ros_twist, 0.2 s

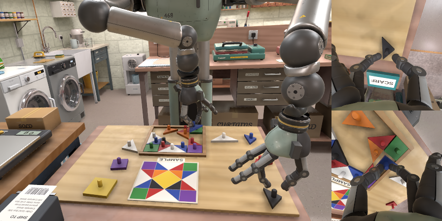R 315 52 872, -8 7 -99, -74 66 11, 9, tips 0 -15 145, 23 93 137, 0 12 147, -23 95 135. L 637 274 860, 0 -11 -99, -4 99 -11, 22, tips 0 21 145, 23 -102 129, 0 -19 147, -23 -100 131. Base. Camera 1147 122 1243, -91 -19 -36, -18 98 -6

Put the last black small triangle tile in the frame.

right_twist: {linear: {x: 0.002, y: -0.010, z: -0.004}, angular: {x: 0.00, y: 0.00, z: 0.00}}
right_gripper: {position: 0.000}
right_thumb: {thumb_x: 0.000, thumb_y: 0.000, thumb_z: 0.000}
right_index: {index_x: 0.000, index_y: 0.000, index_z: 0.000}
right_middle: {middle_x: 0.000, middle_y: 0.000, middle_z: 0.000}
right_ring: {ring_x: 0.000, ring_y: 0.000, ring_z: 0.000}
left_twist: {linear: {x: 0.000, y: 0.000, z: 0.000}, angular: {x: 0.00, y: 0.00, z: 0.00}}
left_gripper: {position: 0.023}
left_thumb: {thumb_x: 0.000, thumb_y: 0.000, thumb_z: 0.000}
left_index: {index_x: 0.000, index_y: 0.000, index_z: 0.000}
left_middle: {middle_x: 0.000, middle_y: 0.000, middle_z: 0.000}
left_ring: {ring_x: 0.000, ring_y: 0.000, ring_z: 0.000}
cmd_vel: {linear: {x: 0.000, y: 0.000}, angular: {z: 0.00}}
